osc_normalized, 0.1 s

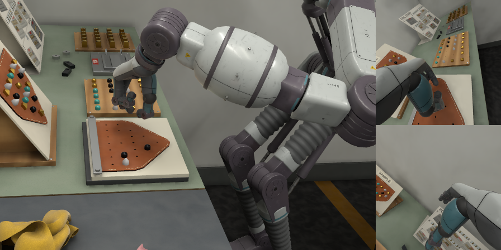R 773 -186 1200, 0 0 -100, 100 0 0, 119, tips 21 -14 152, 30 130 154, 6 130 155. L 645 270 839, -2 5 -100, -39 92 5, 8, tips 24 -38 133, 26 -78 135, 9 -54 90. Camera 1036 1355 1357, -40 -82 -42, -91 41 8

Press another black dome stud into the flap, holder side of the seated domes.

[0.000, -0.001, 0.000, 0.000, 0.000, 0.000, -1.00, 0.000, 0.000, 0.000, 0.000, 0.000, 0.000, 0.000, 0.000, 0.000, -0.013, -0.142, -0.006, 0.000, 0.000, 0.000, 0.88, 0.000, 0.000, 0.000, 0.000, 0.000, 0.000, 0.000, 0.000, 0.000]
